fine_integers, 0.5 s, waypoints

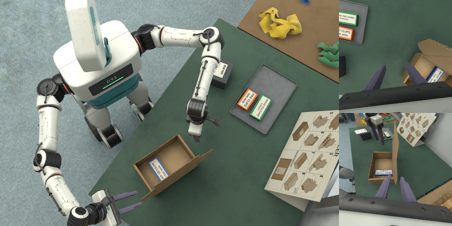R 617 -170 1027, 9 69 -72, 99 -15 -2, 34. L 511 208 930, 11 7 -99, 68 -74 2, 70. Base. Camera 793 -111 2346, -28 17 -94, 54 84 -1
61733,-17010,102681,-19145,-16389,-7537,3428,51081,20754,93024,-28963,-11293,-1933,7006,0,0,0

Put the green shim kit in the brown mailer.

61726,-16986,102643,-19177,-16369,-7546,3428,52215,35605,92949,-24069,-18636,-1444,7005,-1,5,0
